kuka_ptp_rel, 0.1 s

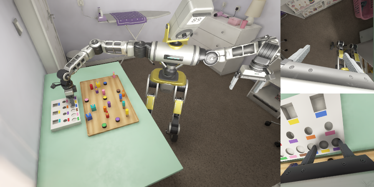R joints 82 89 -99 70 -84 72 -144, 336 -633 38, 3 -1 -100, -83 -56 -2, 70. L joints 20 110 6 120 120 -102 31, 284 372 296, 0 0 -100, 0 -100 0, 110. Torso joints 338. Base. Camera 974 -52 781, -73 -12 -67, -19 98 3

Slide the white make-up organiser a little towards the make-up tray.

R: PTP_REL {A1 -0.03, A2 -0.07, A3 -0.02, A4 -0.11, A5 0.05, A6 -0.02, A7 -0.05}
R: GRIP(69.9)
L: PTP_REL {A1 -0.18, A2 0.08, A3 0.12, A4 -0.02, A5 0.03, A6 0.07, A7 0.00}
